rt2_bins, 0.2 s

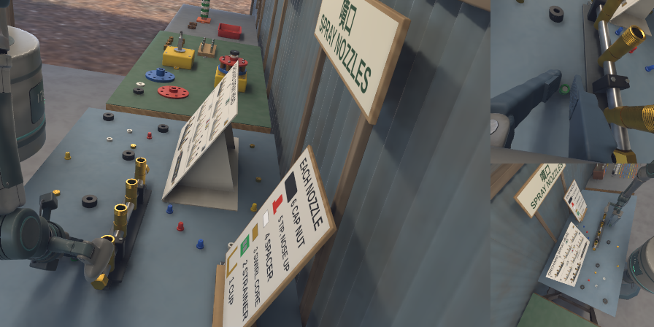R 286 -410 844, 35 63 -69, 90 -43 7, 20. Base. Camera 349 -1113 1460, 29 83 -48, 96 -24 16

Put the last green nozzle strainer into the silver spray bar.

0 128 127 128 127 129 128 221 128 128 128
